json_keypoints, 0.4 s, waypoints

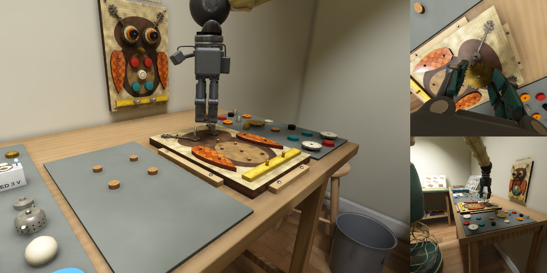R 699 -181 869, -1 -1 -100, 71 -71 0, 53. Camera 288 202 1008, 69 -64 -34, -67 -74 3
{"arm": {"points": [699.9, -180.4, 989.1, 673.3, -155.4, 869.1, 725.1, -207.1, 869.2]}}

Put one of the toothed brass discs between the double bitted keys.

{"arm": {"points": [706.5, -151.5, 982.1, 683.6, -130.2, 862.0, 729.4, -173.1, 862.1]}}
